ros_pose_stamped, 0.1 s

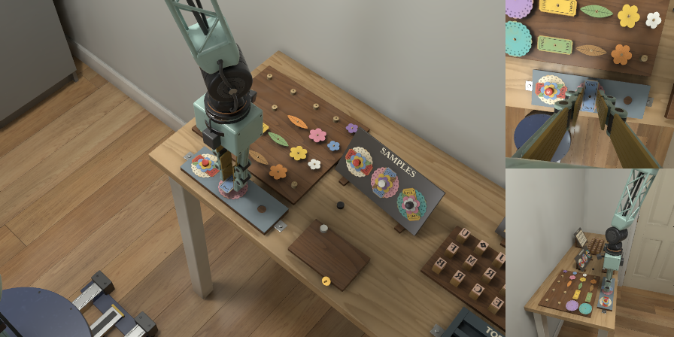R 624 -332 55, 1 0 -100, -1 -100 0, 29. Base. Camera 75 -903 1185, 43 40 -81, 67 -74 -1
pose: {position: {x: 0.6242, y: -0.3325, z: 0.0551}, orientation: {x: -1.000, y: 0.003, z: -0.006, w: 0.001}}
gripper: {position: 0.0294}
base: {forward: 0.0000, left: 0.0000, turn_left: 0.000}

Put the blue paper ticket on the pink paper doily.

pose: {position: {x: 0.6212, y: -0.3337, z: 0.0533}, orientation: {x: -1.000, y: 0.012, z: 0.000, w: 0.001}}
gripper: {position: 0.0257}
base: {forward: -0.0001, left: 0.0000, turn_left: 0.000}
